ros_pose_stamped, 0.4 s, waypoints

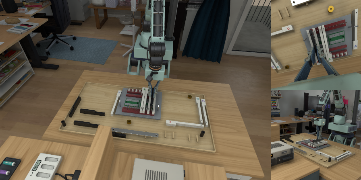R 445 56 111, 0 0 -100, -1 -100 0, 10. Base. Camera 1150 57 779, -73 -10 -68, -14 99 0
pose: {position: {x: 0.4452, y: 0.0558, z: 0.1114}, orientation: {x: 1.000, y: -0.005, z: -0.001, w: 0.001}}
gripper: {position: 0.0096}
base: {forward: 0.0000, left: 0.0000, turn_left: 0.000}

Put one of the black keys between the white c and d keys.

pose: {position: {x: 0.4510, y: 0.0581, z: 0.1081}, orientation: {x: 1.000, y: -0.005, z: -0.001, w: 0.000}}
gripper: {position: 0.0000}
base: {forward: -0.0003, left: -0.0002, turn_left: 0.000}
